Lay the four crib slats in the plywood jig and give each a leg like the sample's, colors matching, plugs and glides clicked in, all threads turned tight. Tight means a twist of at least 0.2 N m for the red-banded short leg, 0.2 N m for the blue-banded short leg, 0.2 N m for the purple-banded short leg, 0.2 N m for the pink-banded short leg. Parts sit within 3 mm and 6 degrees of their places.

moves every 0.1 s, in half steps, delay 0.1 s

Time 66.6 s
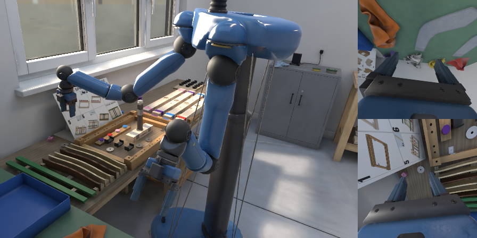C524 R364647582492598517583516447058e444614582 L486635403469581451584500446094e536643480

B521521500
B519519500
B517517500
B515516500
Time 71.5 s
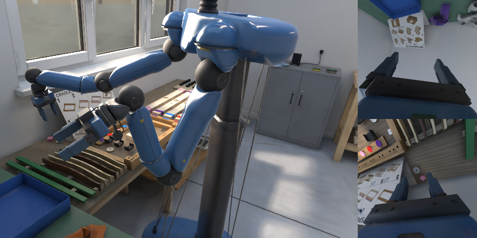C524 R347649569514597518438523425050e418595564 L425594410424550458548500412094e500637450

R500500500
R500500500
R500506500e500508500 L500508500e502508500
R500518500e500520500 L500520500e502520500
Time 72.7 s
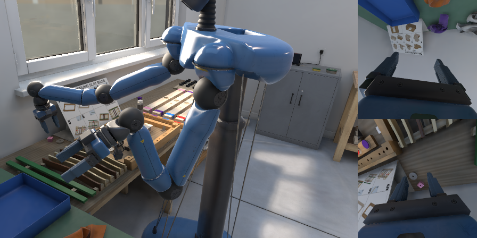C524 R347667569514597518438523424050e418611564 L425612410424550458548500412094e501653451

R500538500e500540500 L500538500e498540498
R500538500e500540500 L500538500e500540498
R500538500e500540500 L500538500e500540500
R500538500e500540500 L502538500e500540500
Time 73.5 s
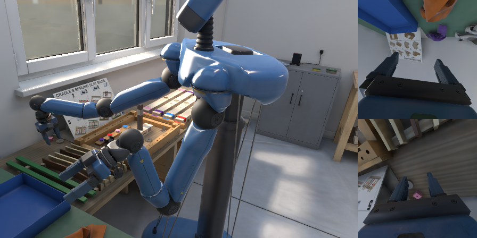C524 R347684569514597518438522424050e418628564 L425629410424550458548500412094e501670451

hold
hold
hold
hold
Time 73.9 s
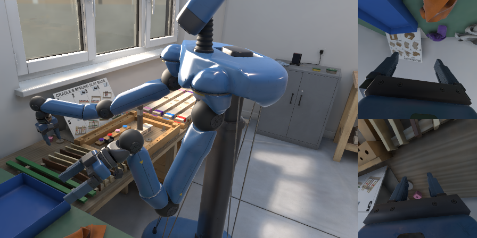C524 R347684569514597518438523424050e418630564 L425629410424550458548500412094e499672450

E500497
E500484
R500500502 E500467
E500459
R500500500 E500468
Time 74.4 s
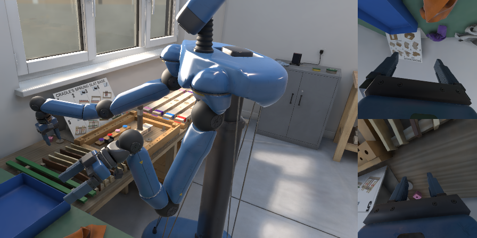C524 R347684569514597518438523424050e418630564 L425629410424550458548500412094e500672450

hold
hold
hold
hold
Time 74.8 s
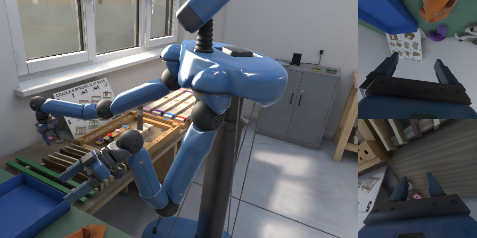C524 R347684569514597518438523424050e418630564 L425629410424550458548500412094e500672450

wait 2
R501498506503514504500
R500498514505530507500
R498500523506548509500
R498500529508562513500
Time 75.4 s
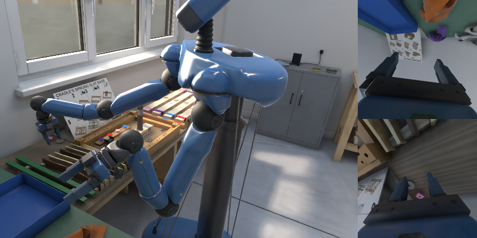C524 R347684570513597518432522430050e419631565 L425629410424550458548500412094e500672450

R499498531510570515500
R499500531511572517500
R497498533509572517500
R497498533509574517500
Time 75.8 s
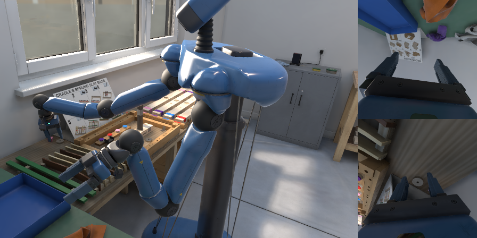C524 R346684576512597518406517471050e419632568 L425629410424550458548500412094e500672450

R497498531508570515500
R498500529508564513500
R498502525506552511500
R497506517506536509500
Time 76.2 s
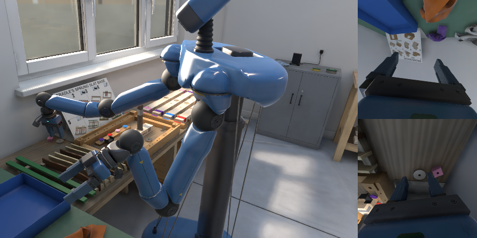C524 R346684584511598519405505531050e419632571 L425629410424550458548500412094e500672450

R497516509503520506500
R501522504500508502500
R502514502
R500504500
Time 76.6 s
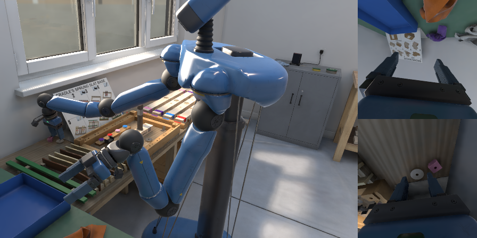C524 R345687587510598519412500548050e419632573 L425629410424550458548500412094e500672450

hold
hold
hold
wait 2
R503512504
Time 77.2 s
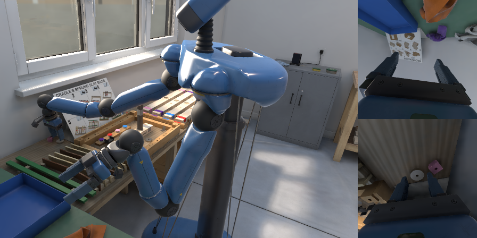C524 R345687587510598519412500548050e419632573 L425629410424550458548500412094e500672450

R505526505
R505530505
R505524505
R503514504
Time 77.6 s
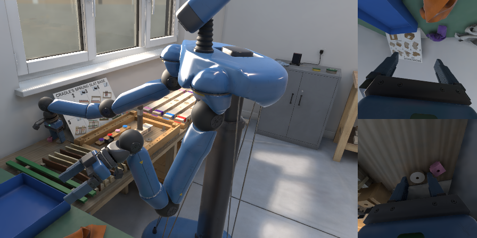C524 R346692587510598519412500547050e420633573 L425629410424550458548500412094e500672450

hold
hold
R500498500500500500460
R500500500500500500460
R500500500500500500460
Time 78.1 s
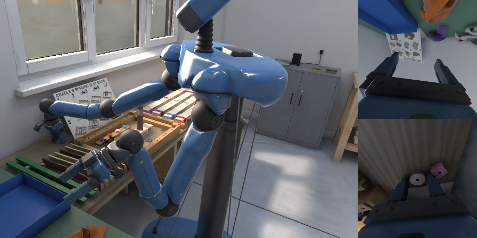C524 R346694588510598519412500547050e420633573 L425629410424550458548500412094e500672450

hold
R500498500500500500460
R500498500500500500490
R500498500500500500490
R502500500500500500490
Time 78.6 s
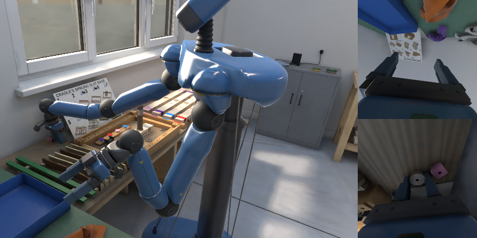C524 R346694588510598519412500547038e420633573 L425629410424550458548500412094e500672450

hold
hold
R500498500
hold
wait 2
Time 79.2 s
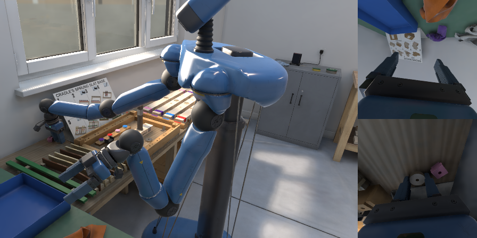C524 R346694588510598519412500547038e420633573 L425629410424550458548500412094e500672450

R500492500
R500478498502498502500
R495448493511488502500
R490420487521476503500
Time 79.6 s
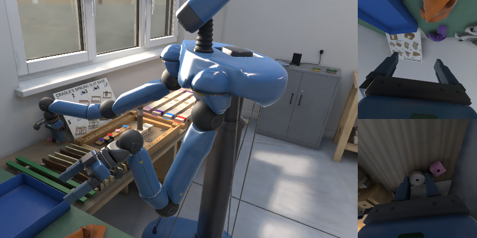C524 R346690588509597521411499546038e420634573 L425629410424550458548500412094e500672450

R487394480527468504500
R484384474531464503500
R481380473535462501500
R479378471534464497500
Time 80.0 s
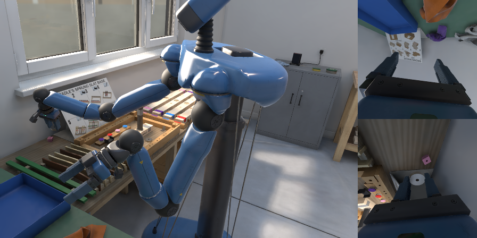C524 R343670584500592539404490525038e421634565 L425629410424550458548500412094e500672450

R479380469532466495500
R476382465531468493500
R476382463529472489500
R476380463526474488500
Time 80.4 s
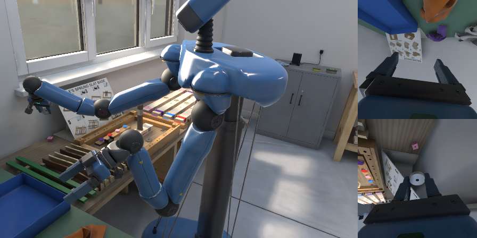C524 R338644577490580559401491495038e417626555 L425629410424550458548500412094e500672450

R480382463522474488500
R482384462520476487500
R486392466518480485500
R489404469514484488500
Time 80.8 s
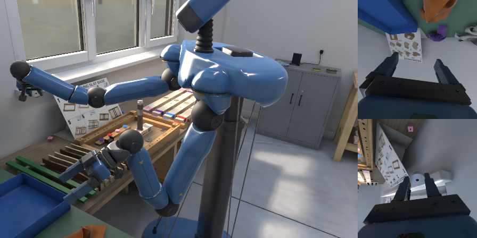C524 R333617568485570570403503475038e413609546 L425629410424550458548500412094e500672450

R493430479509488491500
R496456486505492493500
R497478494504496497500
hold
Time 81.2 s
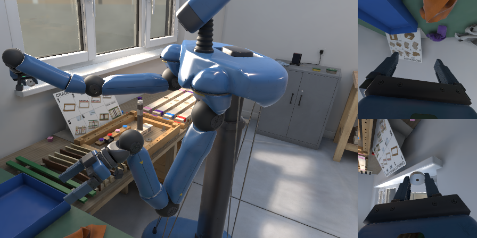C524 R331601563483565574407514467038e412593542 L425629410424550458548500412094e500672450

hold
hold
B500499499
B497497491
B493491476
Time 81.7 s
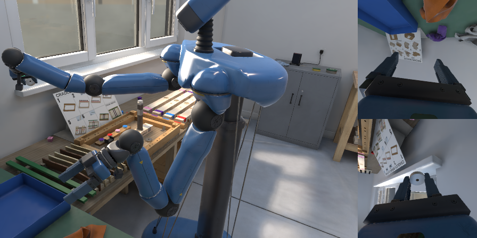C524 R331601563483565574407514467038e412593542 L425629410424550459548500412094e499672450

B489485460
B486480447
B483477438
B481476434
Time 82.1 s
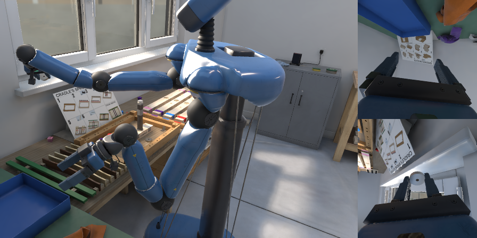C524 R339601592491565576404514477038e417593562 L415629429420550468538500407094e494672461

R504498499 B481477435
B482479439
B485482448
B489486460
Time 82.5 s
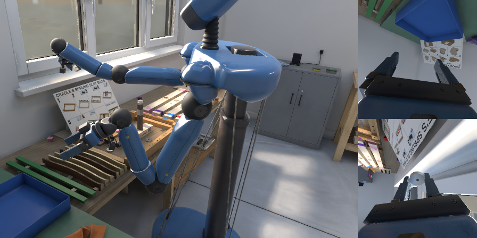C524 R359601637505565576401514495038e433593597 L405629463415550482521500402094e488672483

B494492476
B498496489
B500495489
B498489475
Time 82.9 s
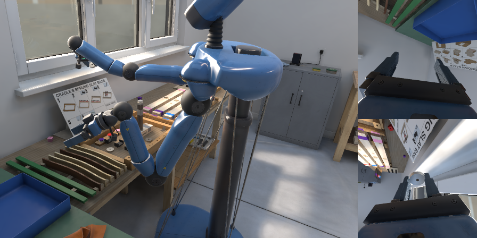C524 R376601662513565575401513505038e441593610 L402628484414550491510500401094e486672492

B496481458
B493475445
B492471437
B492470433
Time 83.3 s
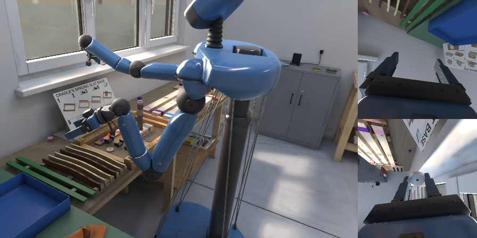C524 R391601686522565573402514517038e452593629 L397629507413550502498500400094e483672506

B492471435
B493475441
B494480452
B496485464
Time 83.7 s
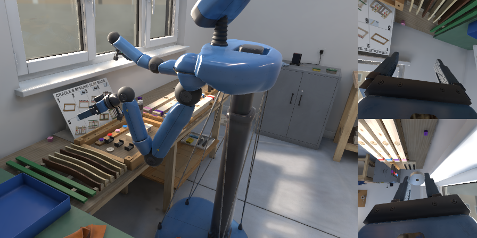C524 R428601727536565567408514536038e475593658 L398629550415550518479500402094e481672531

B498491479
hold
hold
hold
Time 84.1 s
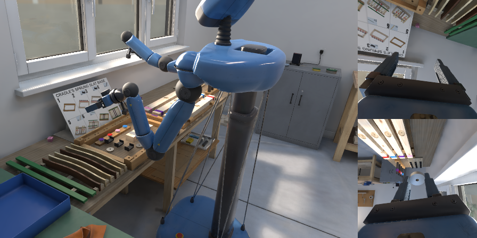C524 R444601740540565564410513542038e485593667 L401628566417550524472499404094e482672541

hold
hold
hold
hold
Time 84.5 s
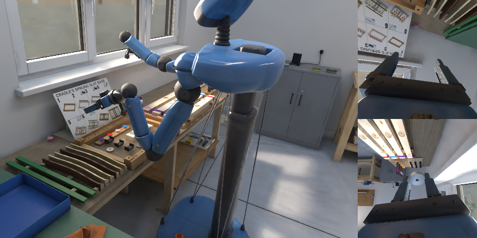C524 R442601738540565565410514542038e485593667 L400629564417550524472500404094e482672540

hold
hold
R511518508494496501500
R524542522487490501500
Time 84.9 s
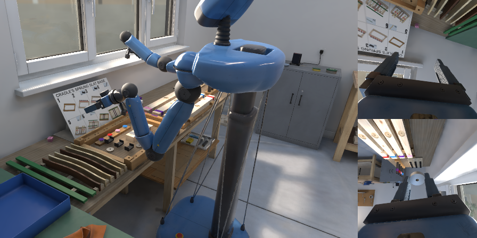C524 R443601739540565565410514542038e485593667 L400629564417550524472500404094e482672540

R539570538480484503500
R549590545475480504500
R556598546472478504500
R559598541471476506500
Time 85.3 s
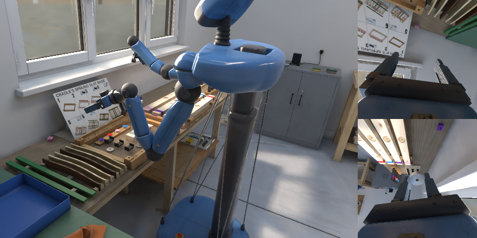C524 R449612745533573560407516532038e491609673 L400629564417550524472500404094e482672540

R565596537471474506500
R567596534471472506500
R572594527471472509500
R575594522472472512500
